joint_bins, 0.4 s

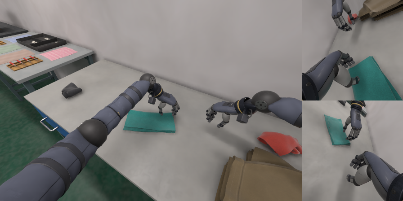R joints 83 72 -94 106 90 -43 -8, 521 -297 903, 0 0 -100, 77 64 0, 29, tips 15 25 124, 21 68 125, 4 69 125, -13 69 122, -28 71 109. L joints 63 -4 -48 46 71 -76 -56, 612 -90 865, -1 0 -100, 0 100 0, 46, tips 15 -16 124, 21 -77 125, 4 -78 125, -13 -77 122, -28 -80 109. Torso joints 669. Base. Head 0 42. Camera 134 0 1388, 74 0 -67, 0 -100 0

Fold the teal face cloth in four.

128 128 128 128 128 128 128 77 128 128 128 128 128 128 128 128 128 128 128 128 128 128 128 128 133 106 123 151 144 118 122 128 128 128 128 128 128 128 128 128 128 128 128 128 128 128 128 128 128 128 128 128
